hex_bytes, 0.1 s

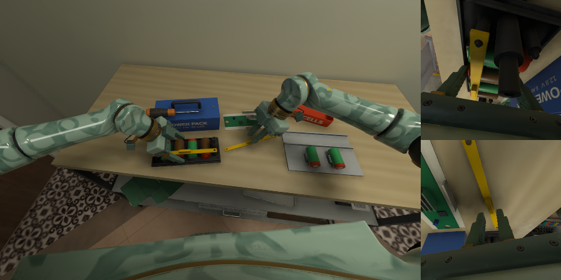R 153 482 323, -41 91 -12, 31 1 -95, 22. L -104 491 282, 51 86 5, -7 -2 100, 82. Base. Camera 522, 0 84 54, 100 0 0

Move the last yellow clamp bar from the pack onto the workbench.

6C28017BD81E804835CDE80080080080080080040C800800800
